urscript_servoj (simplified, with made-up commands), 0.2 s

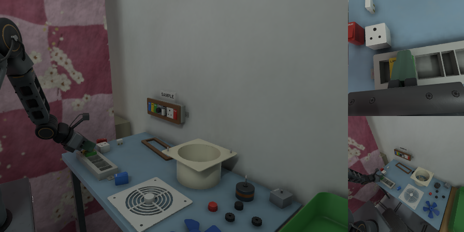R joints -57 32 124 -108 39 -30, 402 325 863, 77 9 -63, 11 -99 0, 0. Torso joints 462. Base. Camera 207 -607 1242, 52 81 -27, 84 -54 -1
servoj([-0.9997, 0.5552, 2.1640, -1.8783, 0.6800, -0.5243])
rq_move(255)
set_torso([0.462])
set_base([0.000, 0.000, 0.0000])

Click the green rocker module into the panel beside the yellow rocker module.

servoj([-0.9909, 0.5396, 2.1449, -1.8208, 0.6494, -0.6007])
rq_move(254)
set_torso([0.461])
set_base([0.000, 0.000, 0.0006])
